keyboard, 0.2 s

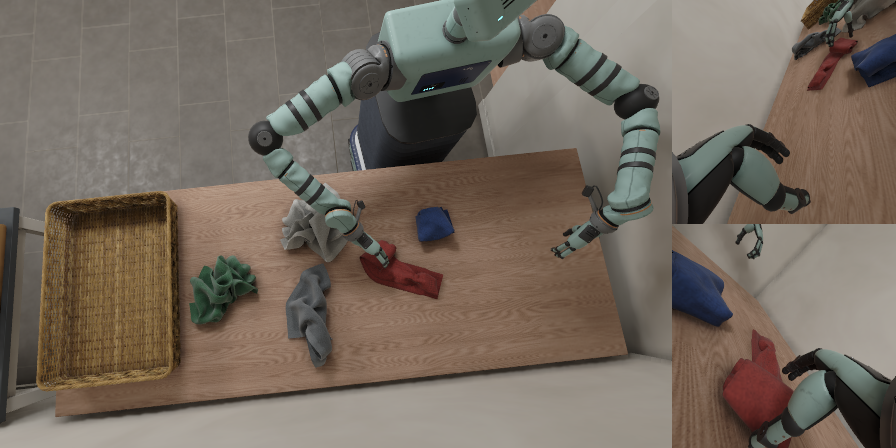R 112 1146 131, 26 93 -26, 65 -37 -66, 76, tips 12 -5 104, 17 83 105, 3 83 105. L 627 1035 152, 0 100 0, 61 0 79, 46, tips 13 -10 105, 18 -69 106, 3 -69 106. Base. Camera 1186, -1 98 20, 100 1 0

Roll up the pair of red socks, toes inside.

R> f7 s1
